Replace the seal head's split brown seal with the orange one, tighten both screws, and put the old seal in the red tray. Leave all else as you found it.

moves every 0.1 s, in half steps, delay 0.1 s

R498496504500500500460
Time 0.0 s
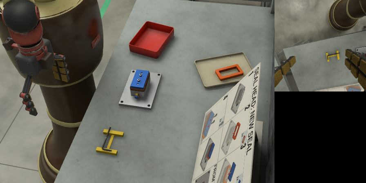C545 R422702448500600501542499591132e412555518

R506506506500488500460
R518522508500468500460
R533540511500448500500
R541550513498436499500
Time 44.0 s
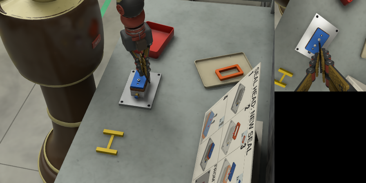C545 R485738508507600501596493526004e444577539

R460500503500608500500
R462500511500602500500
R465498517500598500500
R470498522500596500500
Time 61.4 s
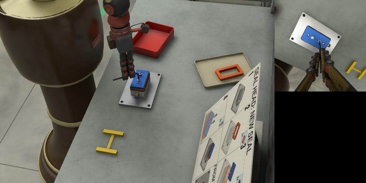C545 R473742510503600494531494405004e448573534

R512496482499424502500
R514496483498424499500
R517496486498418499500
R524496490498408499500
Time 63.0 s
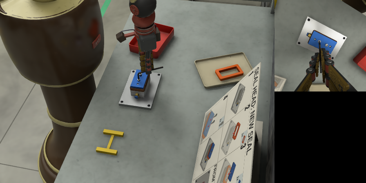C545 R490742515498600505465495593004e454578538

R471496528500384500500
R466496520501384503500
R464496512501384503500
R462496502501384503500
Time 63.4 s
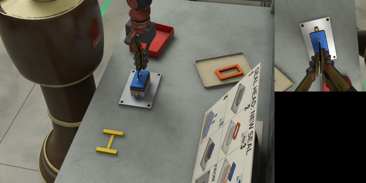C545 R485742520495600501409495542004e453576542

R468494496501406503500
R494484499501492503500
R520476502502578501500
R535482499500612500500
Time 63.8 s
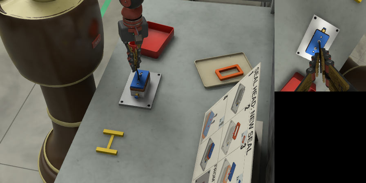C545 R479741521495600498402494479004e451574543

R536492492500618500500
R532496483503618499500
R527496476501618498500
R519496469501618498500
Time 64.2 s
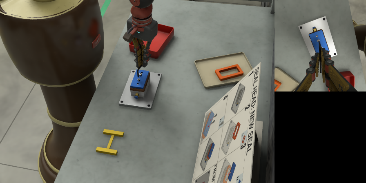C545 R486739520494600502415494552004e453575541

R514498467501618498500
R507496463499618497500
R498498462498616499500
R489496462500616500500
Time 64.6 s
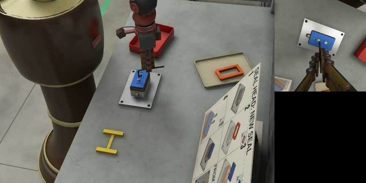C545 R491739512500600506499494600004e453576536

R482496463501618498500
R474498468501618498500
R466498475500618500500
R459498482500618500500
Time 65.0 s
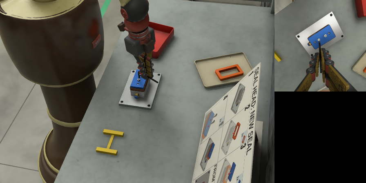C545 R488739504505600504577493563004e450575532

R457498490500616500500
R456500501500612500500
R459500507500608500500
R464500517500600500500
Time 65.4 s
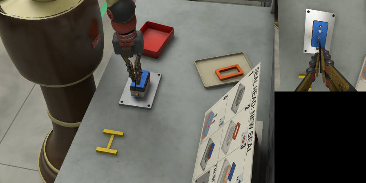C545 R480739501507600500599493491004e447572530

R470498522500594500500
R475500525500592500500
R479500530502590501500
R483498532500588500500
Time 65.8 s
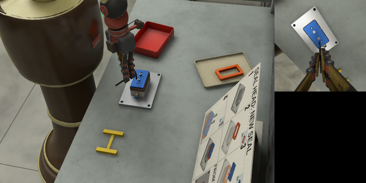C545 R472739505504600495561493421004e447570530

R488496534500590500500
R494496540501594498500
R499498536501586498500
R500498521501552498500
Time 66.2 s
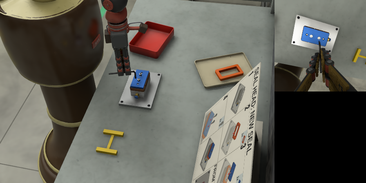C545 R470739513500600493497493400004e443571540

hold
Re466526529
hold
R498498499
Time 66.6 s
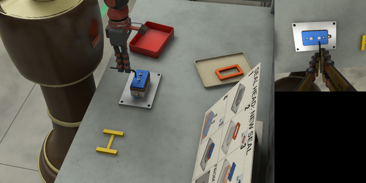C545 R470739515499600494475494403004e442572542

R505500498500502500500
R513502498
R513502498500502500500
R505502498
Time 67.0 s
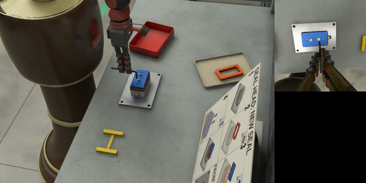C545 R472740515499600494474494404004e443573542

R500504500500502500500
R497504501
R496504498500496500500
R496504498500492500500
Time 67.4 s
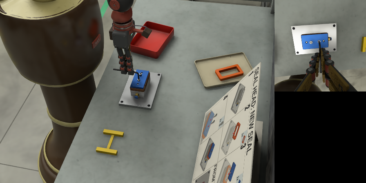C545 R473741515499600494472494404004e444574541

R496502498
hold
hold
R495498488499460502500
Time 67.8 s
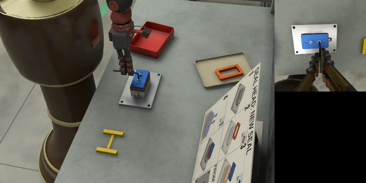C545 R473742514499600494476494403004e445574541

R495496477499420502500
R497496473502412501500
R501496473502418501500
R505496475499422502500
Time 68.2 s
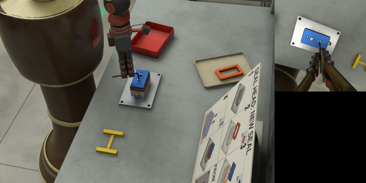C545 R473742511502600495521494402004e447573535

R507496479497424501500
R511496481497422501500
R514496483497422501500
R518496485497418501500
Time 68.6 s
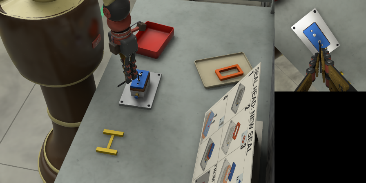C545 R475742506505600497572495431004e449572529

R523496487498408499500
R528496490498398499500
R533496498498390499500
R536496506498384499500
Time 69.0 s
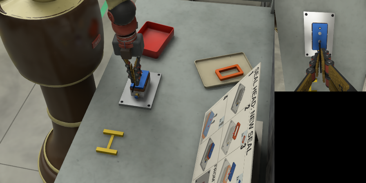C545 R480742503505600501599495492004e449575529

R533496516498382499500
R529496523499382497500
R523496529499384497500
R517496535501384498500
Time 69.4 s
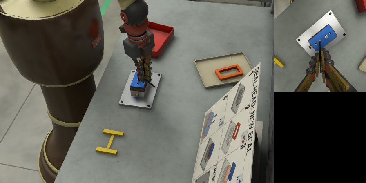C545 R488742505503600505569495572004e452577531

R508496539500382500500
R501498539502382501500
R492498539502384501500
R484498537502384501500
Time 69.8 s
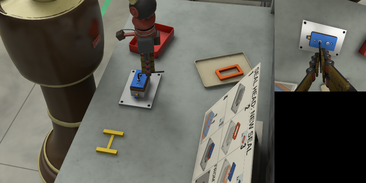C545 R491742513499600505487495599004e454578536

R476496532502384501500
R469496527502384501500
R466496520501384503500
R464496512499384502500
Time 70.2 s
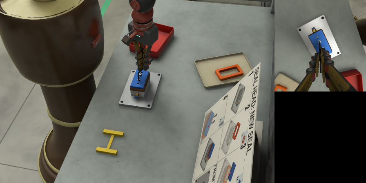C545 R487742519495600503422494562004e454576541

R462496502502384501500
R468494496502406501500
R495484497501492503500
R521476500501576503500
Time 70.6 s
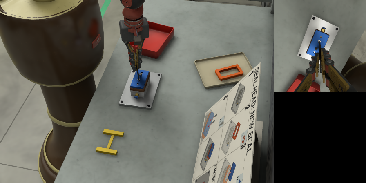C545 R479742521496600498404495474004e451574542

R533482498502612501500
R533494493500618500500
R532496483500618500500
R529496477501618498500
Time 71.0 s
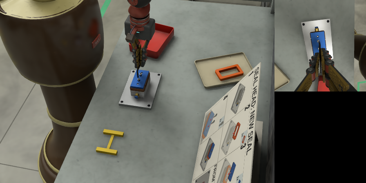C545 R485739520494600502410493543004e453574542

R519496469501618498500
R512496466499618497500
R505496462498618499500
R499496461500618500500
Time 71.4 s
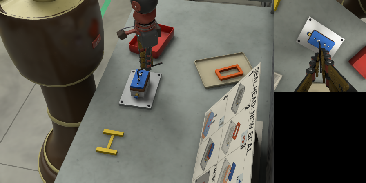C545 R491739514498600506478494597004e453576537

R489498462500618500500
R481500464500618500500
R474498468498616499500
R467496473498616499500
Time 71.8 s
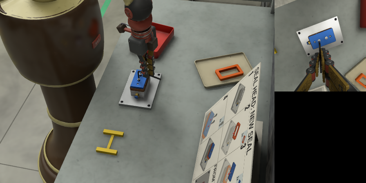C545 R489739506503600506562494578004e451576532

R459496482500618500500
R456498492500618500500
R456500501500612500500
R458500509500608500500
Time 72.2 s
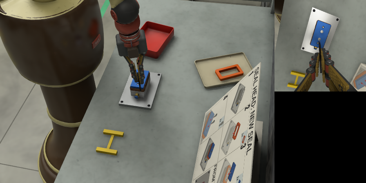C545 R481739501506600501600494500004e447573530

R464500517500602500500
R469498524500598500500
R473498529500594500500
R479498530500590500500
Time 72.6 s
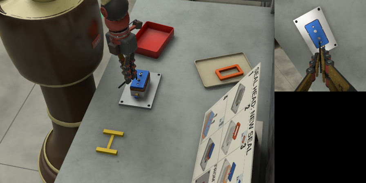C545 R473739504505600496571494430004e447570530

R484500533502588501500
R490498535502590501500
R495498538500592500500
R500496534500582500500
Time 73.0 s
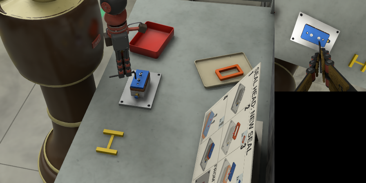C545 R470740510501600495521494402004e445571536

R500496521500550500500
hold
hold
hold
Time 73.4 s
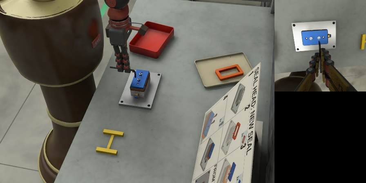C545 R470739516498600494473494404004e443572542

R505500498501502498500
R513502498
R513502498498502499500
R507500499498502499500
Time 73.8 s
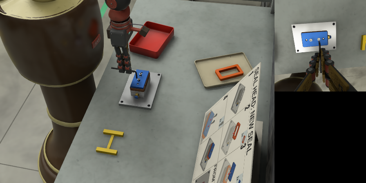C545 R472740515499600495472494404004e444572541

R500502500
R497504501501502498500
R498504499500498500500
R496504498500492500500
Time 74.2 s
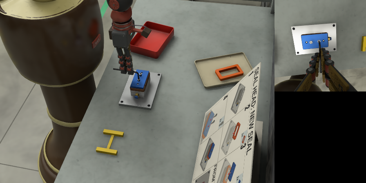C545 R473741515499600494471494404004e445573541

R496502498
R498500499500498500500
R498500499
hold
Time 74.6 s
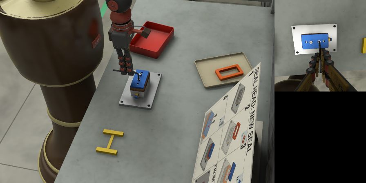C545 R473742515500600494475494403004e446574540

R496500498500494500500
R495498488499460502500
R495496477499426502500
R497496473500414500500
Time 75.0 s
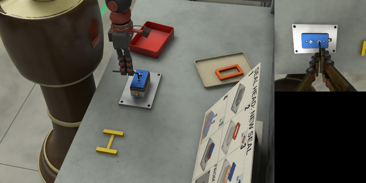C545 R473742513500600494487494401004e446574539

R500496475500420500500
R504496477497428501500
R506496481497430501500
R510496482497428501500
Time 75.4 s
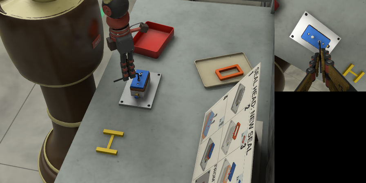C545 R473742508504600495546494411004e450571530

R512496482497428501500
R513496484498428499500
R519496486498418499500
R525496488497406501500
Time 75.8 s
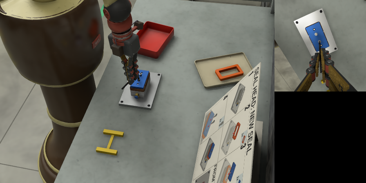C545 R476742505506600498581494442004e449573528

R531496494497394501500
R534496500498386499500
R534496509497384496500
R532496517497384496500
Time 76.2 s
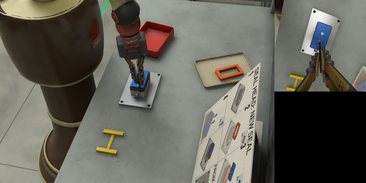C545 R483742503505600503597494523004e450576529

R527496526498384499500
R521498532498384499500
R514498537501382498500
R506498540501382498500
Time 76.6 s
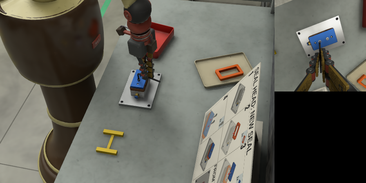C545 R490741507502600505544495590004e452578533

R497498539500384500500
R489498537500384500500
R481498535502384501500
R474498531501384503500
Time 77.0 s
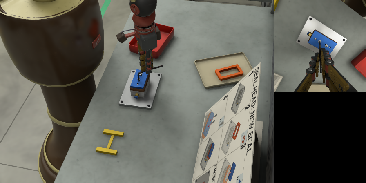C545 R490741515498600505468495595004e454577538

R469498524499384502500
R464496517500384500500
R461496508502384501500
R460496498501384503500
